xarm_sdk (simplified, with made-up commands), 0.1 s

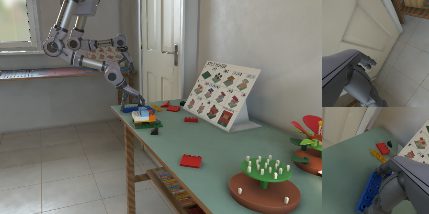R 272 -258 20, 0 0 -100, 94 33 0, 95, tips 14 -11 123, 25 101 126, 5 98 125, -11 40 66, -27 37 59. L 218 358 152, -47 26 -85, -88 -3 48, 96, tips 15 12 123, 26 -105 124, 5 -106 125, -16 -106 122, -39 -101 104. Base. Camera 254 -1757 428, 11 96 -26, 99 -12 0
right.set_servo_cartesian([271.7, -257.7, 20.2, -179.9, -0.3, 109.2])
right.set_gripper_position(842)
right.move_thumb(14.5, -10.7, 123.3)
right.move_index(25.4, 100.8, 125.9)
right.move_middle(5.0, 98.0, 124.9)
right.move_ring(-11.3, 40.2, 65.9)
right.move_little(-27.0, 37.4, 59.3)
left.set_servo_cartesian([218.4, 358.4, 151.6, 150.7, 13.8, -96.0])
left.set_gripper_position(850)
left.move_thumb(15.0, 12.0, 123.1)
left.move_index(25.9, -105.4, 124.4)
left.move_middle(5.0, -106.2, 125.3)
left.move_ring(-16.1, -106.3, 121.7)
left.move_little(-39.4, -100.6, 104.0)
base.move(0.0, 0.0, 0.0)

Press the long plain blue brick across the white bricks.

right.set_servo_cartesian([271.7, -257.7, 22.3, -179.8, -0.3, 109.2])
right.set_gripper_position(685)
right.move_thumb(15.5, 17.3, 127.3)
right.move_index(24.4, 91.8, 127.8)
right.move_middle(5.0, 87.0, 124.9)
right.move_ring(-11.3, 40.2, 62.9)
right.move_little(-27.0, 37.4, 57.3)
left.set_servo_cartesian([218.3, 358.3, 151.7, 150.6, 13.7, -96.0])
left.move_little(-39.7, -102.0, 103.2)
base.move(0.1, -0.1, 0.0)
